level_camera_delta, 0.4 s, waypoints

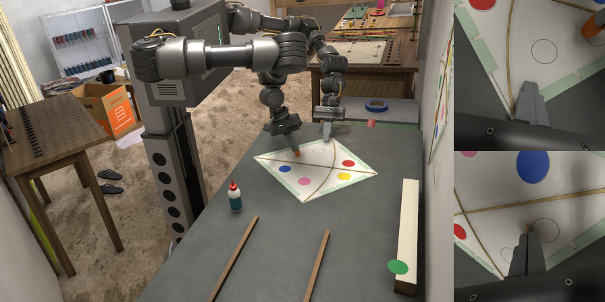R 157 675 1119, 33 93 -16, -84 36 41, 0. L 289 697 1195, -24 81 -53, -91 0 42, 0. Base. Camera 713, -7 50 86, 99 14 0

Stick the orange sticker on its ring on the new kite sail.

R485514507512500524500 L499503500501500500500 B500500500
